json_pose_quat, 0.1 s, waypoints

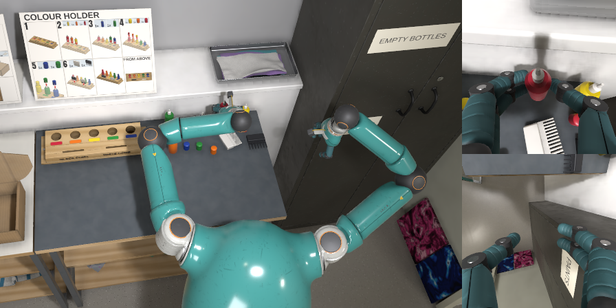R 451 -220 222, 25 6 -97, 94 22 25, 53, tips 0 -36 145, 12 34 147, -12 34 147. L 667 99 100, 73 20 -65, 26 -97 -1, 27, tips 0 22 145, 12 -22 146, -12 -23 147. Base. Camera -494 200 1526, 56 -8 -83, 3 -99 11
{"right": {"position": [0.451, -0.220, 0.222], "rotation": [0.078, 0.617, 0.777, 0.102], "gripper": 0.053, "thumb": [0.000, -0.036, 0.145], "index": [0.012, 0.034, 0.147], "middle": [-0.012, 0.034, 0.147]}, "left": {"position": [0.667, 0.099, 0.100], "rotation": [0.057, -0.900, -0.115, -0.415], "gripper": 0.027, "thumb": [0.000, 0.022, 0.145], "index": [0.012, -0.022, 0.146], "middle": [-0.012, -0.023, 0.147]}, "base": [0.000, 0.000, 0.000]}

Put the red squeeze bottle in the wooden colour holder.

{"right": {"position": [0.451, -0.219, 0.222], "thumb": [0.000, -0.035, 0.145]}, "left": {"position": [0.666, 0.100, 0.142], "rotation": [0.057, -0.902, -0.109, -0.415], "gripper": 0.013, "thumb": [0.000, 0.013, 0.142], "index": [0.012, -0.016, 0.144], "middle": [-0.012, -0.014, 0.144]}}
